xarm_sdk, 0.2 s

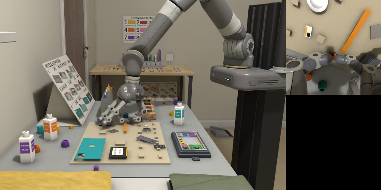R 622 68 12, 8 1 -100, 99 15 8, 4, tips 0 -15 159, 30 124 157, 0 13 162, -30 122 159. Camera 914 1213 407, -29 -93 -23, -96 29 2
arm.set_servo_cartesian([622.3, 68.2, 11.8, 175.6, 0.0, 98.9])
arm.set_gripper_position(24)
arm.move_thumb(0.0, -15.1, 158.6)
arm.move_index(30.3, 124.4, 157.4)
arm.move_middle(0.0, 12.5, 161.5)
arm.move_ring(-30.3, 122.1, 159.4)

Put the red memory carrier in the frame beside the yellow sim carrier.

arm.set_servo_cartesian([621.3, 68.2, 12.6, 175.6, 0.0, 98.9])
arm.set_gripper_position(21)
arm.move_thumb(0.0, -16.2, 157.0)
arm.move_index(30.3, 122.3, 159.4)
arm.move_middle(0.0, 11.0, 158.8)
arm.move_ring(-30.3, 121.6, 158.9)
